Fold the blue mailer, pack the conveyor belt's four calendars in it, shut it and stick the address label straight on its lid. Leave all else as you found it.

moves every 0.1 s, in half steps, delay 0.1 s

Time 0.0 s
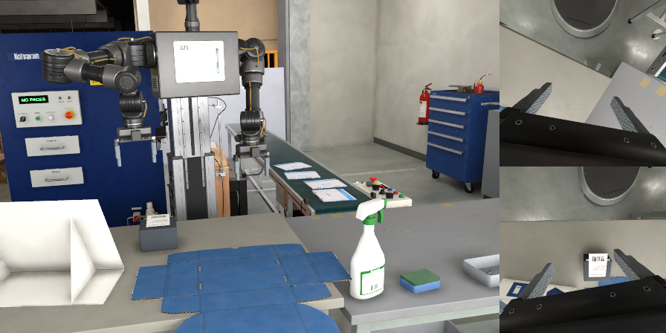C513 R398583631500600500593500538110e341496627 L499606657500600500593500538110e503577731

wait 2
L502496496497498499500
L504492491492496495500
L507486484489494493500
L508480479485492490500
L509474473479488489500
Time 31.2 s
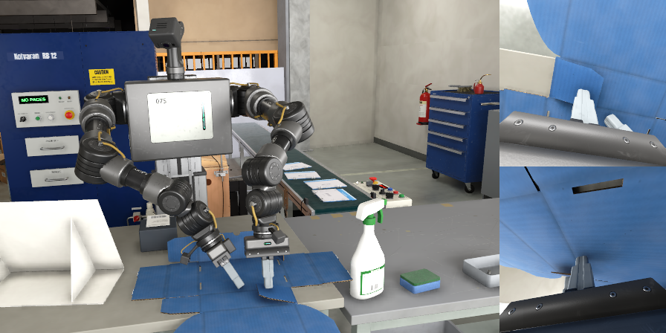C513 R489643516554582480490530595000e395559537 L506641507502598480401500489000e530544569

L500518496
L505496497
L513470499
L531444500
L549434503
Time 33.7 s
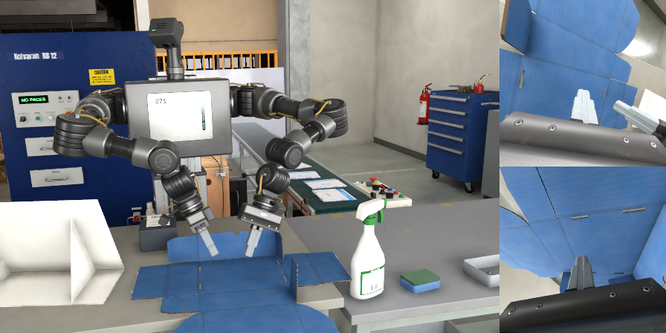C513 R470622527539591485487521597000e386541532 L491628525462586466411456489000e561542587

R424474595509504523500 L460578515492498526500
R429490611509504523500e515470502 L485554507e498538513
R432500616509502523500e533476504 L496538500e495528508
R438504614509502523500e547474509 L500532500498500501500
R449514617510504524500e572472515 L504524502
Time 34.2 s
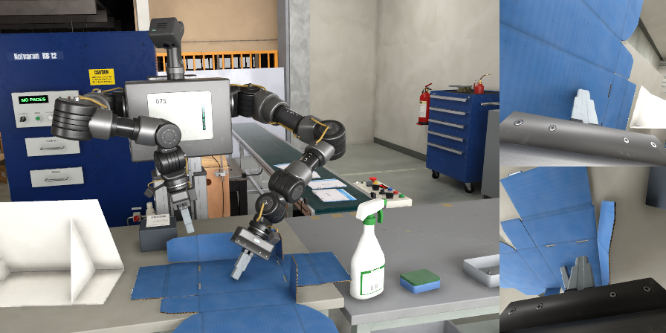C513 R451617554521597492487511598000e386530531 L484643527450577461419442491000e561560591

R463530613510504524530e590492521
R476566580510502524500e580536520
R485596544511502522500e555574518
R491570517508502514500e528554511
R498526504
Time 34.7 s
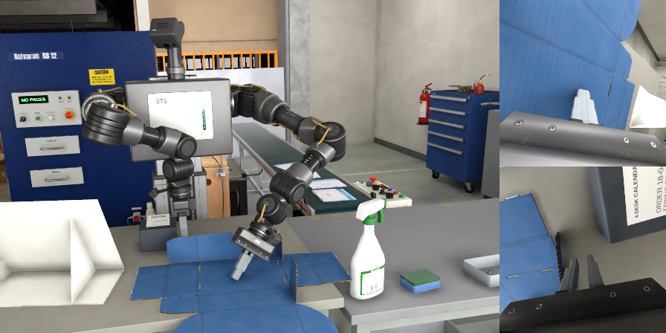C513 R444633575501600500489500599030e405537536 L484643527449576460420441491000e561562592

R500502500501500502500
hold
hold
hold
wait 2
R501500495
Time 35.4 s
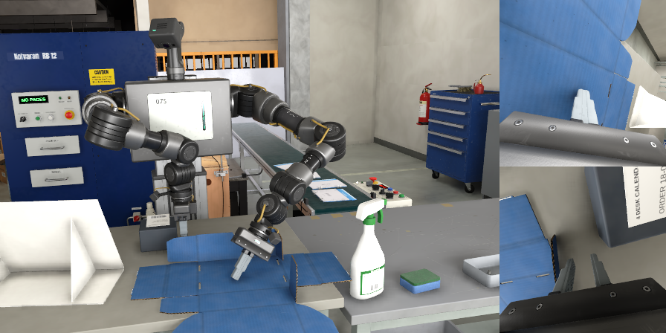C513 R444633575500600500489500599030e406537536 L484643527449576460420441491000e561562592

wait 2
R501502497
hold
R498502492500500500540
R477502465500500500540 L504524502
R455502438500502500540
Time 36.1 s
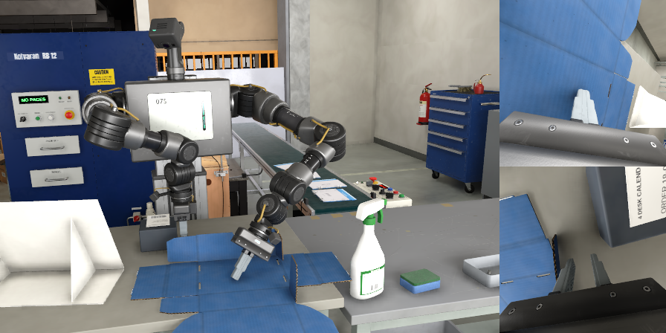C513 R444633575500600500488500599031e405537536 L484643527449576460420441491000e561562592

R473502439500502500533 L504526502
R503506451
R533504461
R552504466 L504526502
R566504478
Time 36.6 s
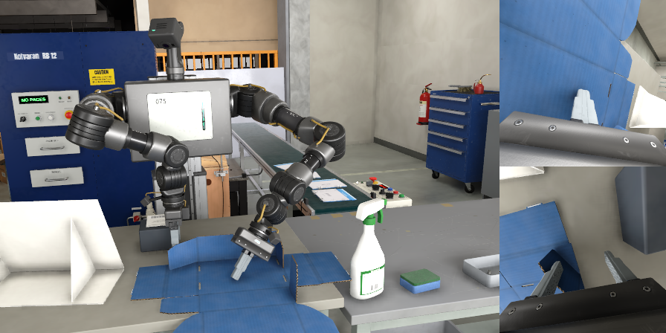C513 R440633562500600499489501599079e395536533 L484643527449576460420441491000e561562592

R571504490
R576504498
R574506502503498501480e561500524
R568504501
R557502498502500499460
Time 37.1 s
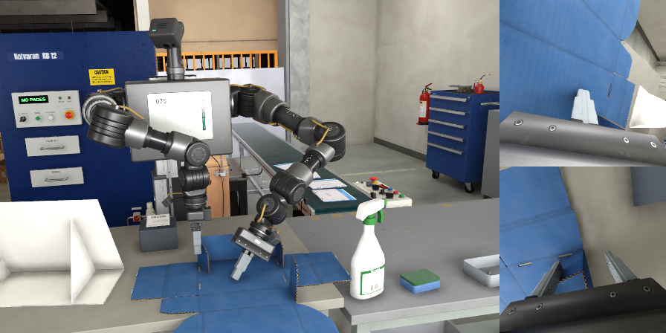C513 R458633559499600500490500599078e409536538 L484643527449576460420441491000e561562592

R538502501501500497460
R521502504499498498460
R508502502500500500464
hold
hold
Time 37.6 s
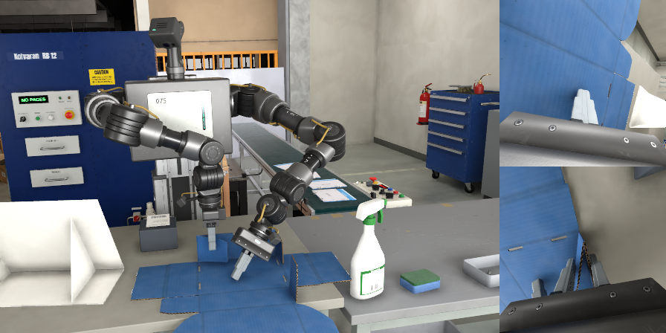C513 R467633559500600500489500599020e416537541 L484643527449576460420441491000e561562592

R501502497
hold
R501502497500498500494 L504522502
R501502497500498500494 L504510502
R499502503502500499495 L501496506
R496502524502500499495 L498494527
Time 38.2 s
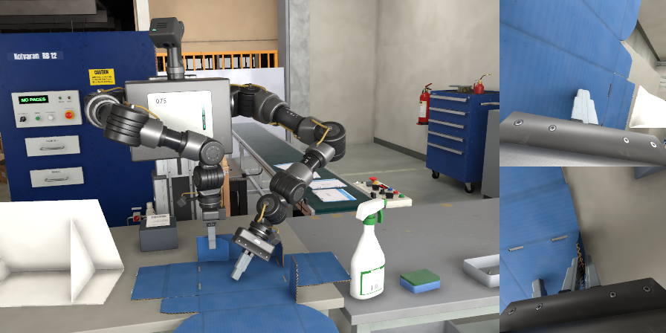C513 R467633559500600499489501599010e416537541 L484643527449576460419441491000e561561592

R491502547500500500495 L492496549
R489502563 L491498562
R490502565 L491498562
R492502561e522506513 L491500559
R497502558e529504517 L499502557
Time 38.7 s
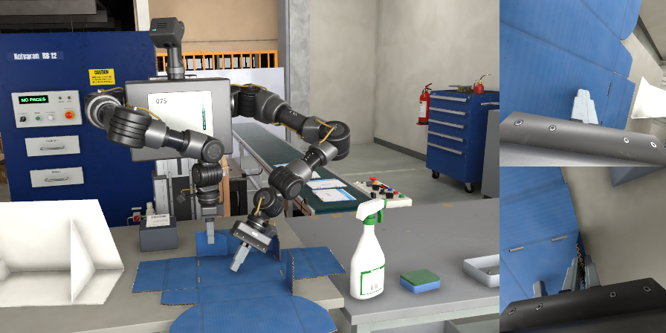C513 R465633571500600499490501599010e418538542 L482642539450577461419443491000e566562597

R518502545 L520502544
R543502532 L544502530
R558502519 L555502518
R557502512 L556502511e529484532
R535502507 L534508505
